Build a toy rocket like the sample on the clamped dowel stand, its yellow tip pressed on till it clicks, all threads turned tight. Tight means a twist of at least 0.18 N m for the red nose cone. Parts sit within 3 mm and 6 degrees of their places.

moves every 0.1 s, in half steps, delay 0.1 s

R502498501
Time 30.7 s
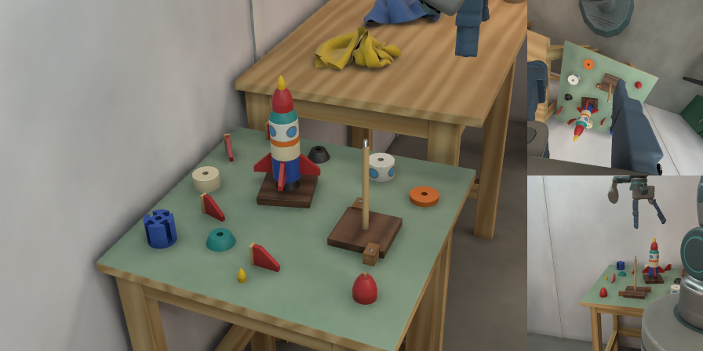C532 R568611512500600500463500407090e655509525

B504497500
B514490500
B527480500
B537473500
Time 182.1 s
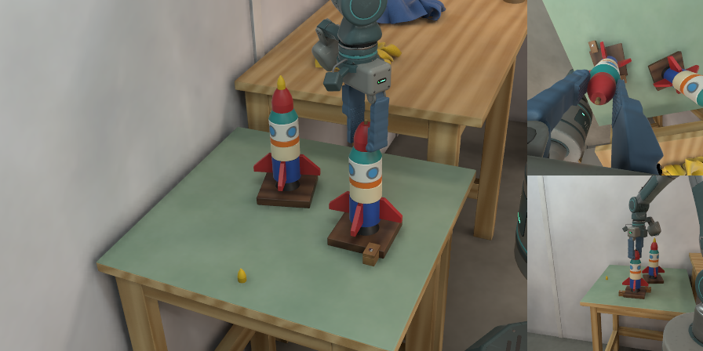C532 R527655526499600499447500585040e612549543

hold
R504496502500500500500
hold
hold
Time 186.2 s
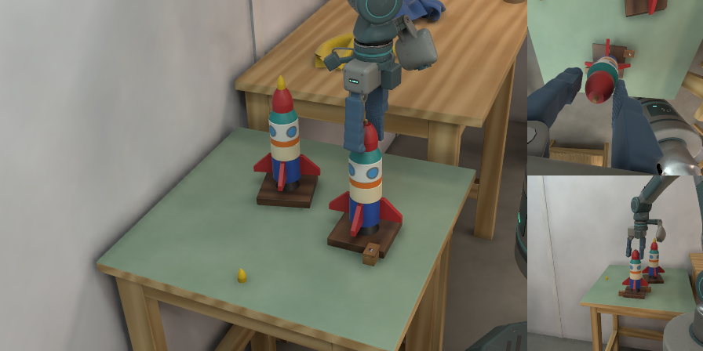C532 R533655527500600499555500584051e617547544

R499498502502474501500
hold
hold
R507496499500518500500
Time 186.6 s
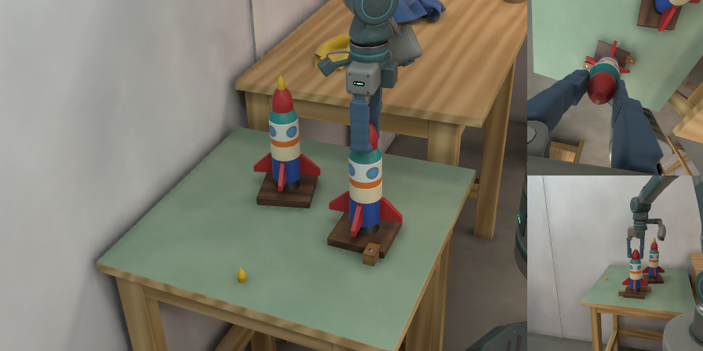C532 R532655527500600500538500592040e616547544

R510496498500542500500
R513496493500570500500
R515496490500594500500
R515496485500606500500
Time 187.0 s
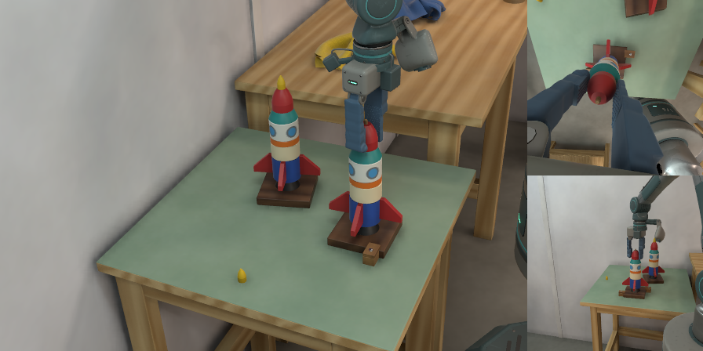C532 R534655526500600500569500572040e616547544

R511496483500610500500
R508496481500612500500
R505496482498612499500
R500496482497612501500
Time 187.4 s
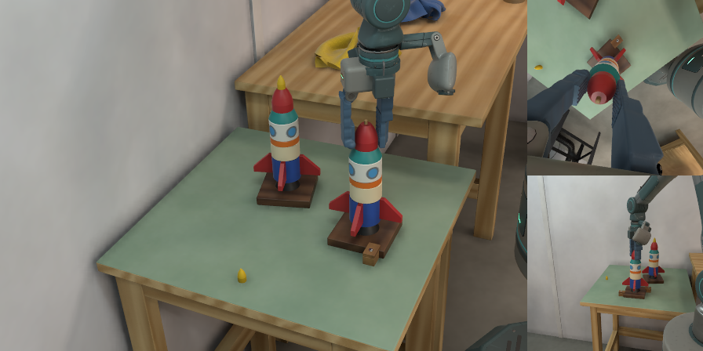C532 R535655522500600501600500500040e618547543

R496496482499612502500
R492496485499612502500
R490496485499612502500
R488496489499612502500
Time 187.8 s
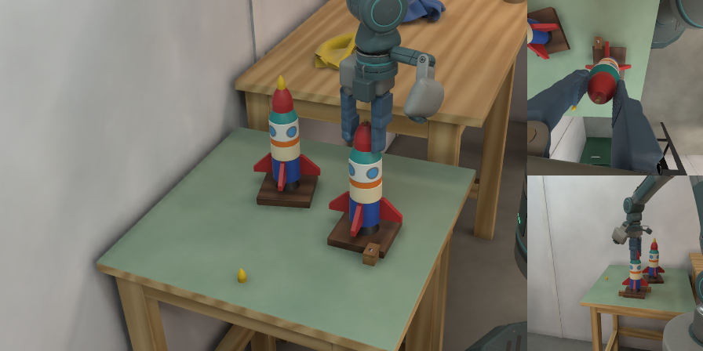C532 R534655518501600501569500427040e616547541

R486496492499612502500
R483496498499612502500
R482498500501612503500
R484498505501612503500
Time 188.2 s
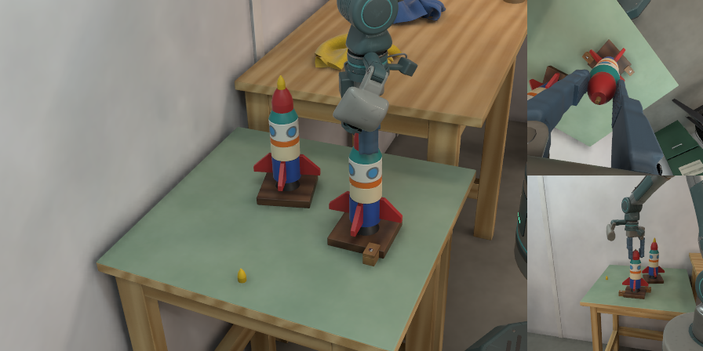C532 R530655517501600500494500400040e613549540

R484498509501612503500
R487498511502606501500
R491498513502598501500
R493496512502582501500
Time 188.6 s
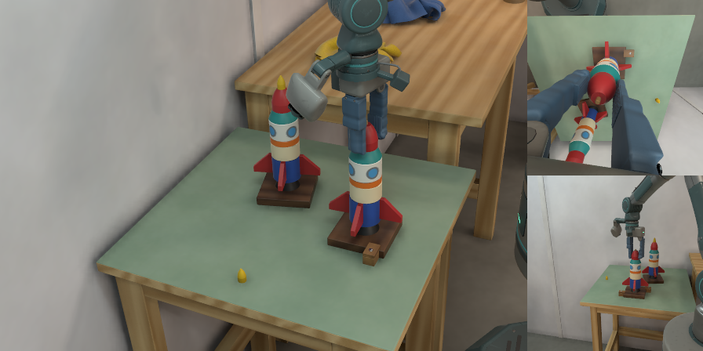C532 R527655518501600499425500434040e610550540

R496496512502566501500
R499496511502554501500
R501496512502552501500
R501496512502552501500
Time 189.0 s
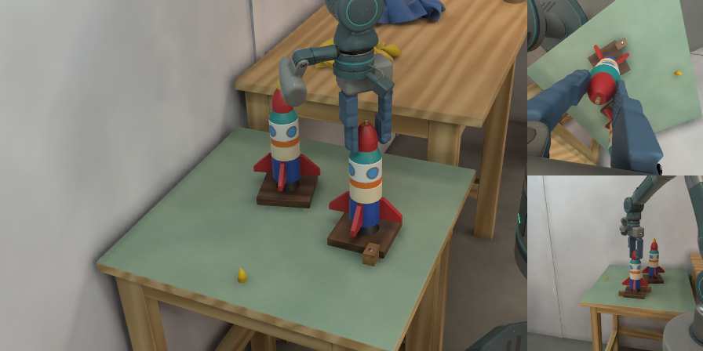C532 R525655521500600500403500475040e609550541

R503496511500552500500
R503496511500552500500
R505496512501552498500
R504496509501542498500
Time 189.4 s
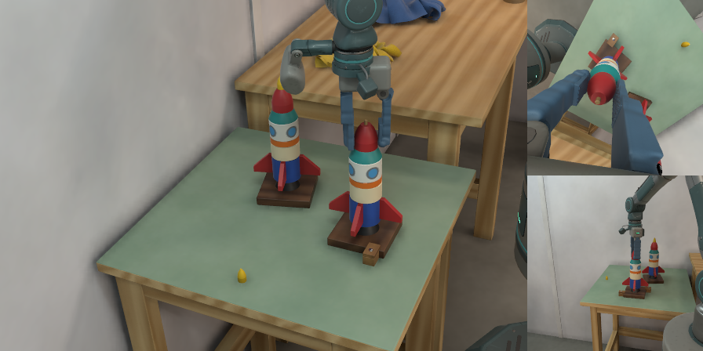C532 R525655522500600499401500513040e610550542

R505496507501528498500
R504496505500520500500
R504496505500520500500
R504496505500520500500
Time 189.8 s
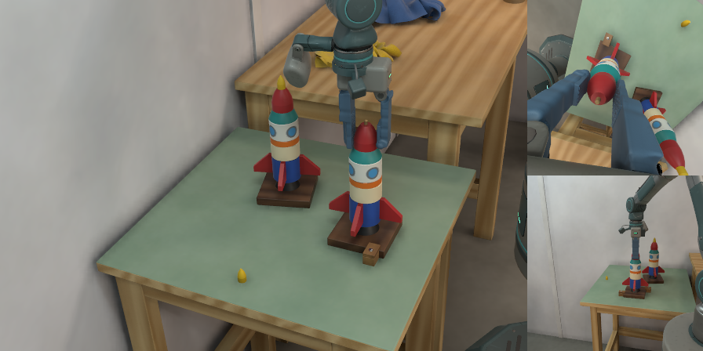C532 R525655523500600500406500533040e610550542

R504496505500518500500
R506496506500518500500
R502498501500496500500
hold
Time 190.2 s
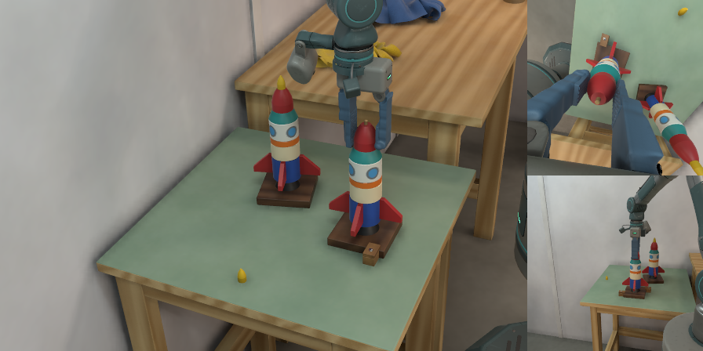C532 R526655524500600499410500544040e610550542

hold
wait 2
R502498501500498500511
hold
hold
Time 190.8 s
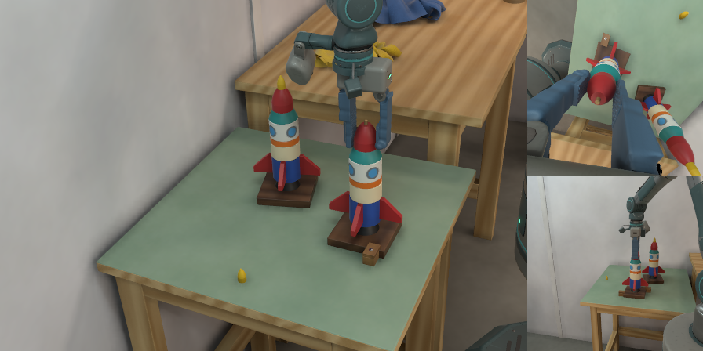C532 R525655524500600500408500539042e610550542

hold
hold
R501494503
R496494500
R490498488
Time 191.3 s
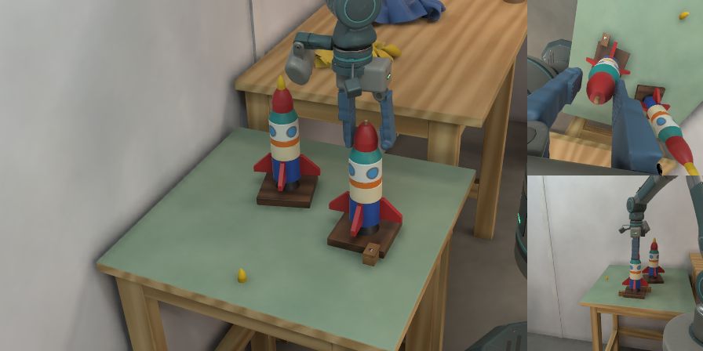C532 R525655524500600500408500539051e610550542

R484506471
R475512457
R462518448
R442528439502500505500
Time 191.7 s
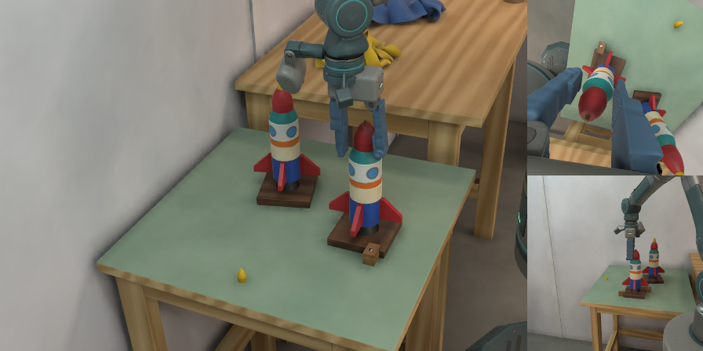C532 R520657517500600500408500539051e605552540

R424538439503500511491
R408546446506498514500
R402552459507498517475
R396556465507498522500
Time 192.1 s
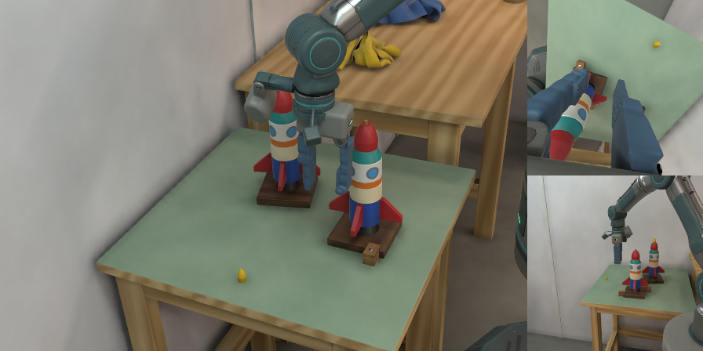C532 R504666505494600503408493538035e592561532

R396556469507498522500
R395556471507498522500
R398558475506498519500
R408556478504498514500
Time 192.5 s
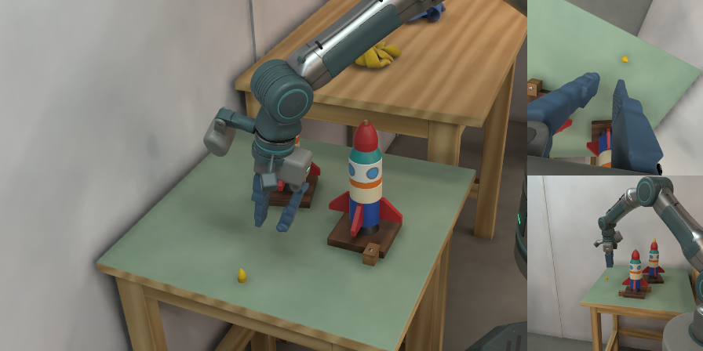C532 R482678498481598508409479536026e578576524

R426548481502500508500
R458530489
R484512496
R497500501
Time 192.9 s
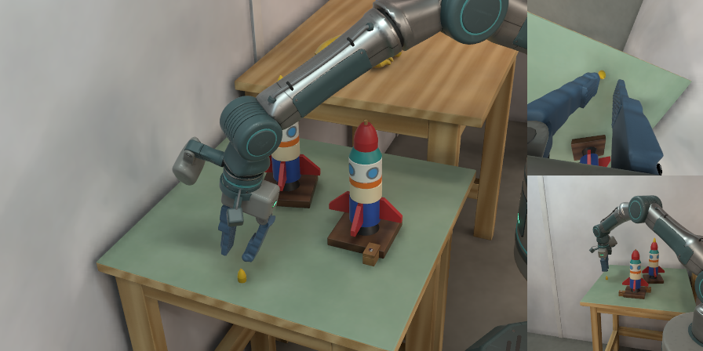C532 R469688494477597510410475535026e568592520

hold
hold
hold
R508498506499500502500
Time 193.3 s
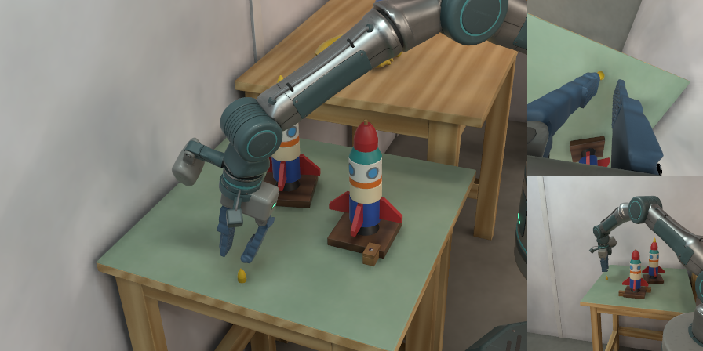C532 R468688494476597510410474535026e568592520

R512502511
R510508510
R506514506
R504530502
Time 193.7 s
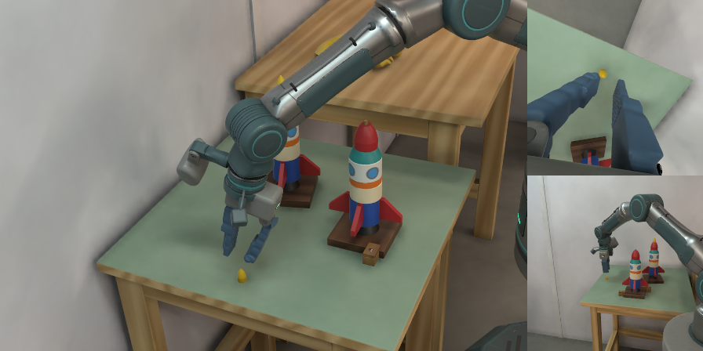C532 R470690496476597510410474536026e569591521

R502542501
R502550501
R502548501499500502496
R504536502
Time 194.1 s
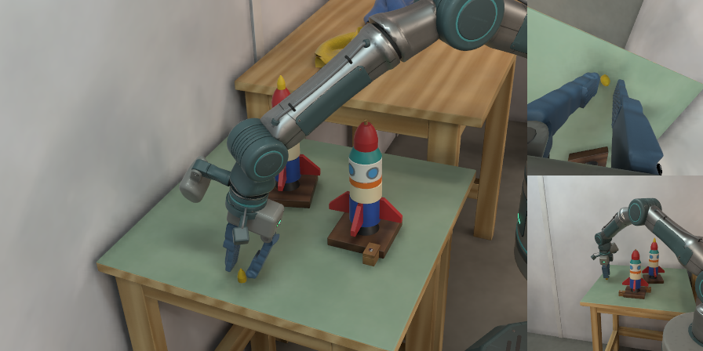C532 R470699496476597510410474536026e566594520

R506526501500500500495
R507512499
R505504498
hold
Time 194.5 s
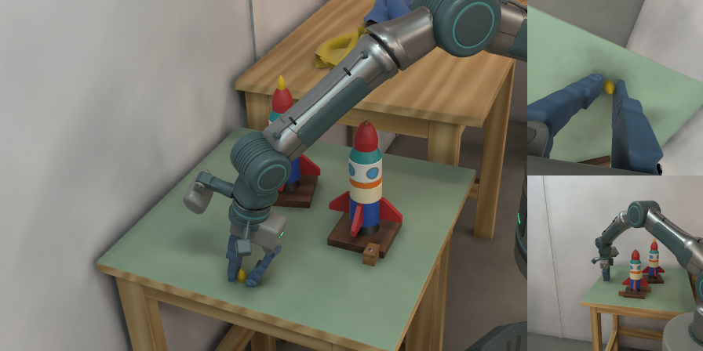C532 R470704496476597509410474536020e565597519

R503502499500500500497
hold
R503500499500500500493
hold
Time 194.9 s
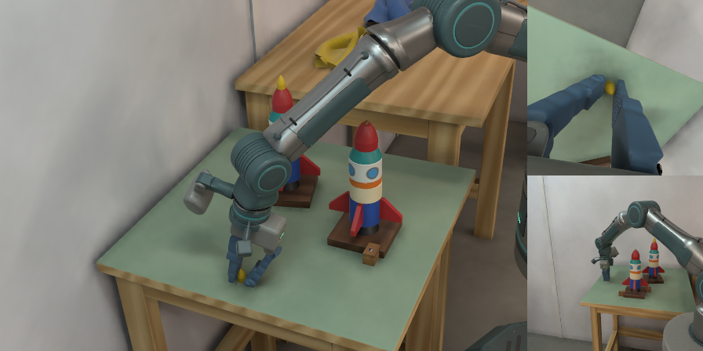C532 R470704496476597509410474536015e565597519

hold
hold
R504502500500500500494
hold
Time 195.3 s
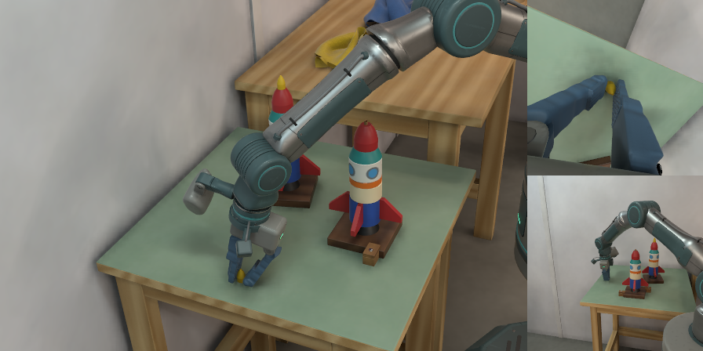C532 R470704496476597509410474536015e565597519

hold
R502496501500500500500
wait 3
R502496501500500500510
R502496501500500500506
hold
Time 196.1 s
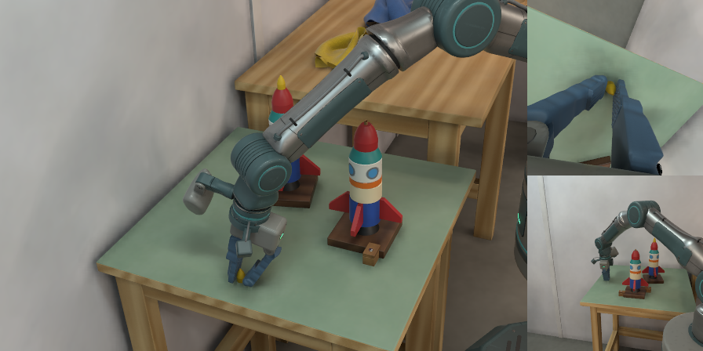C532 R470704496476597510410474536016e565597519

R504498500
R504502500
R504502500
R504504500500500500497
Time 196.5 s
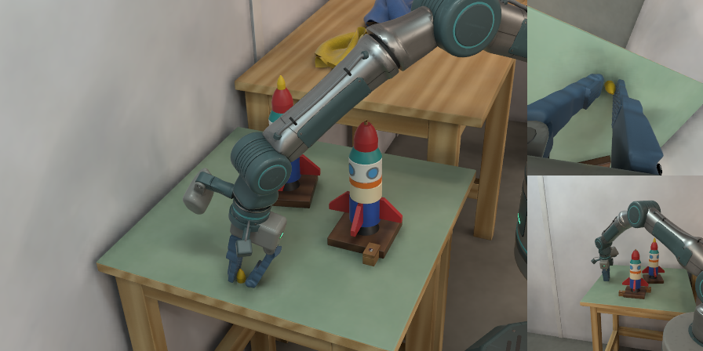C532 R470704496476597509410474536020e565597519

hold
hold
R502502501500500500493
hold
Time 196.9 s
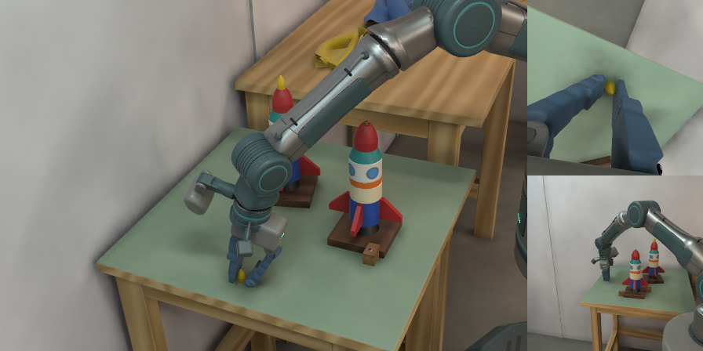C532 R471704496476597509410474536015e565597519

hold
hold
R502502501500500500494
hold
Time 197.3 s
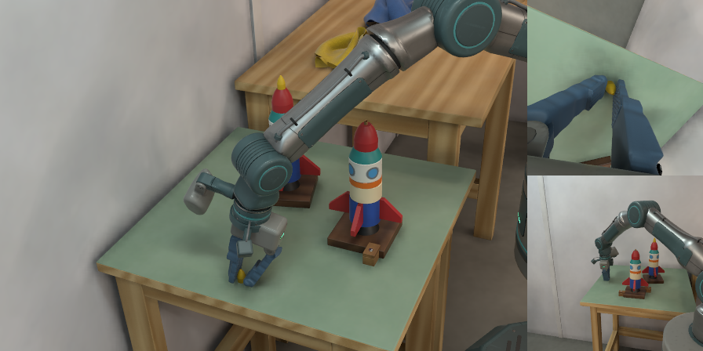C532 R471704496476597509410474536015e565597519

hold
R506478501
R512448499
R523410499
R540392501
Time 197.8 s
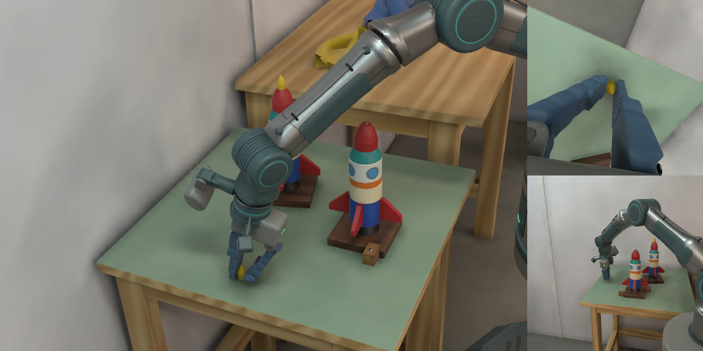C532 R471700495475596509410474536014e567594519

R551386502
R556390505
R563394509
R568396513
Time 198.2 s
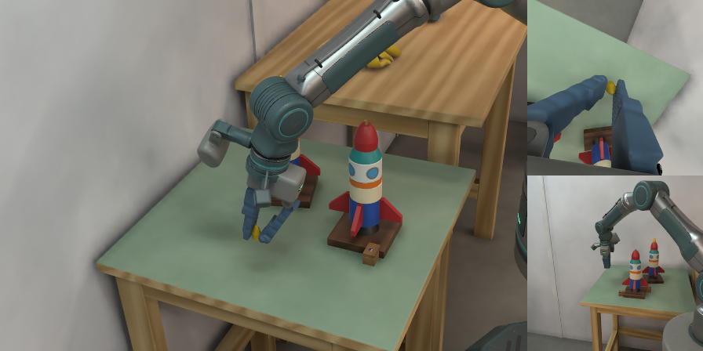C532 R480678496475596509410473536014e578577522

R574400519
R577406525
R581412530
R585418536
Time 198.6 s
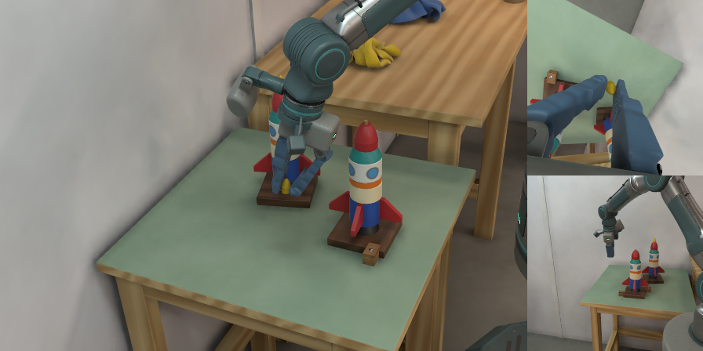C532 R495658499475596509410473536014e594561528

R589428545
R591436555
R590450564
R585466570
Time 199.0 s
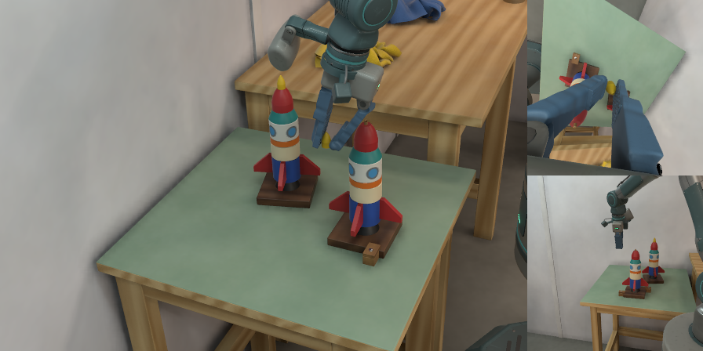C532 R512643508475596509410473535014e613549536

R570486565
R551500552
R529506531
R512504516
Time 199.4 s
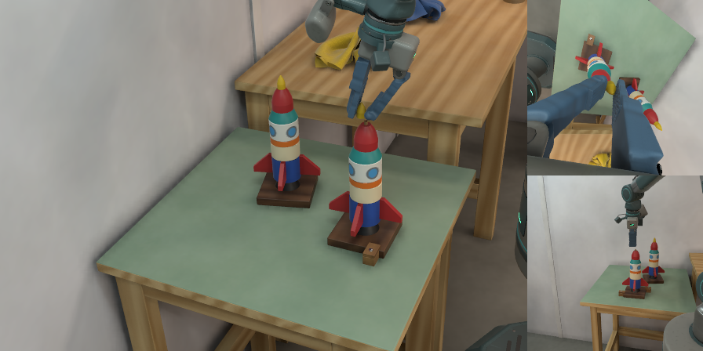C532 R527639521475596509410474536014e627544543

hold
hold
hold
R504498502
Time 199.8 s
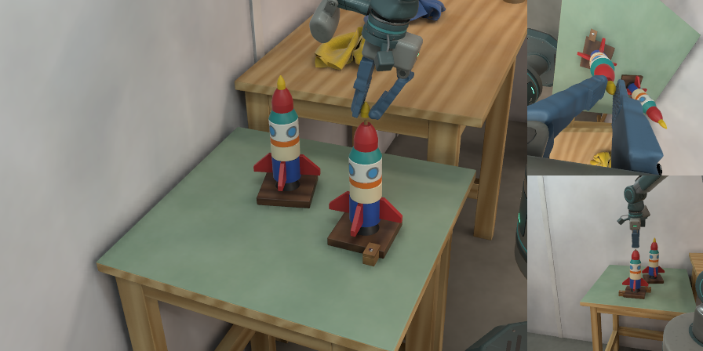C532 R528640523476597510410474536014e628543544

R504502502
R503506504
R503510504
R501510503
R502510501
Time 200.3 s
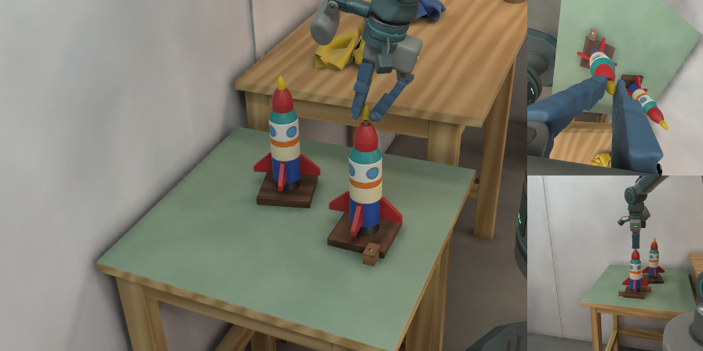C532 R528642523476597510410474536014e628544544

R502510501
R504510502
R502514501
R502516501
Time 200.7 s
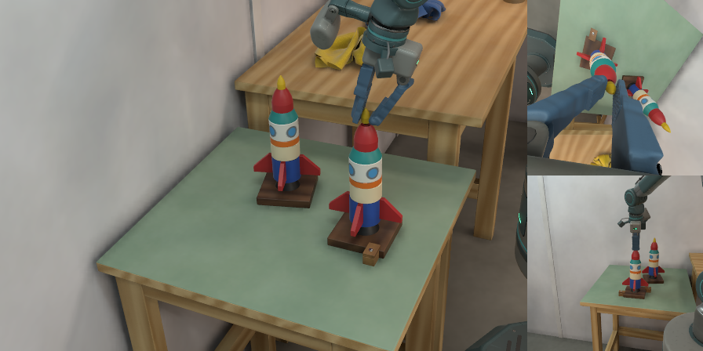C532 R528643523476597509410474536015e627544544

R502518501
hold
R502510501
hold
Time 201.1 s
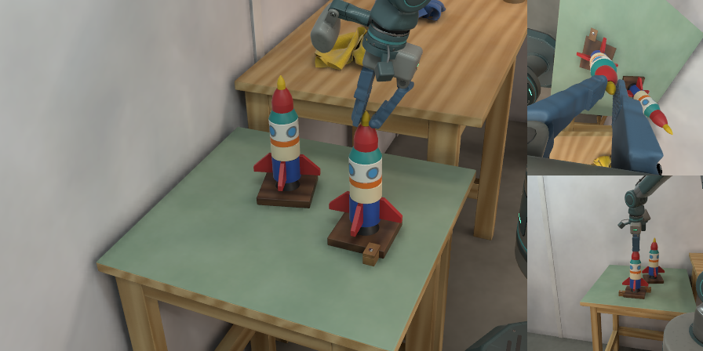C532 R528645523476597509410474536015e627544543

hold
R502498501
hold
hold
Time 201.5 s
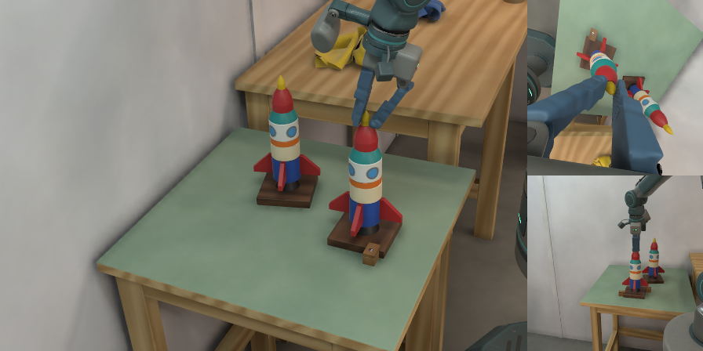C532 R528645523476597509410474536015e627544544

hold
hold
hold
hold
hold
R504498502500500500511
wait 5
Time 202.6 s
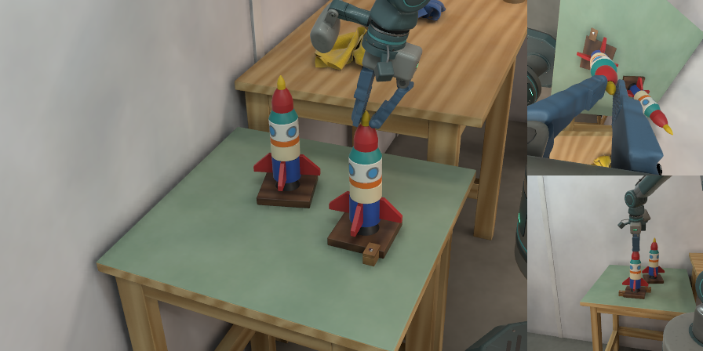C532 R528645523476597509410474536015e627544544

hold
R500500500
R496504503
R496496503
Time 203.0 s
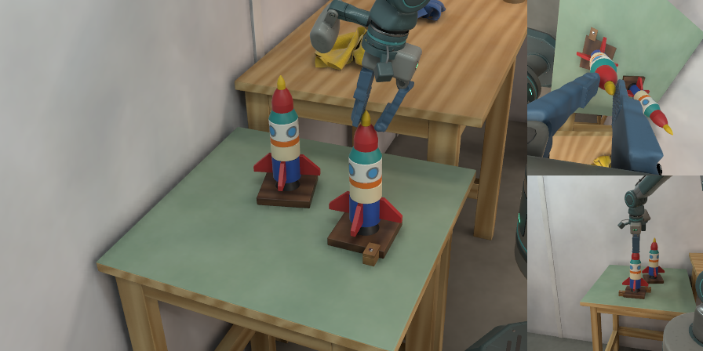C532 R528645523476597510410474536026e627544544

R501478503500500500503
R510456503497500494500
R520440504494500486540
R536430505490500476540
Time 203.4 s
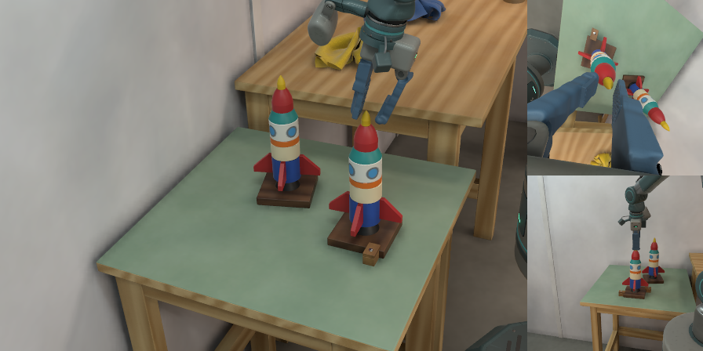C532 R528640524479597508409477536035e627544544

R552426505486500470523
R553434503489500474500
R542450502492500480500
R525472500
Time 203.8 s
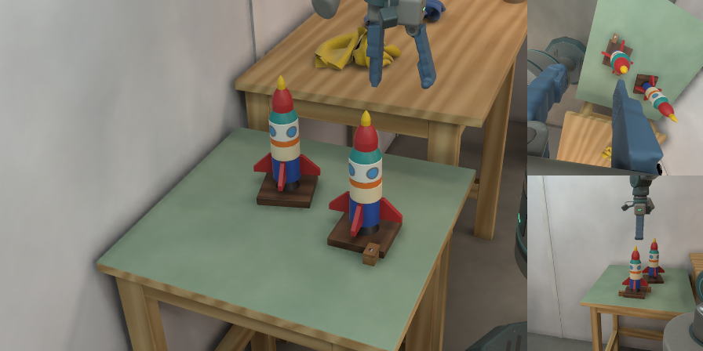C532 R537626525496600501407496537070e630543546

hold
hold
hold
hold
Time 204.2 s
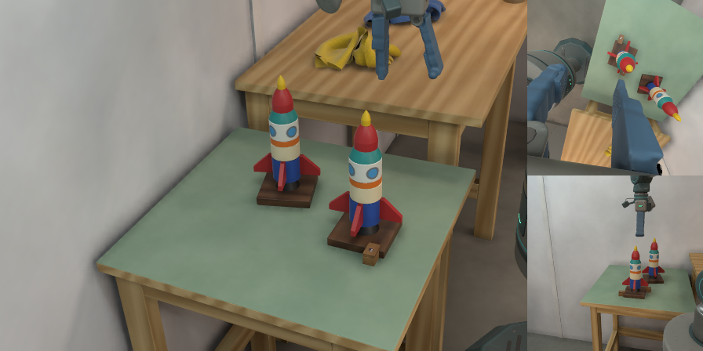C532 R539624525499600500407500537070e631543546

hold
hold
hold
hold
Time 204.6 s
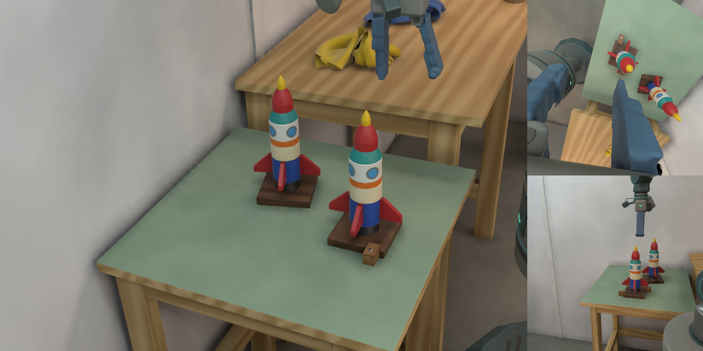C532 R539624525500600500407500537070e630543546

hold
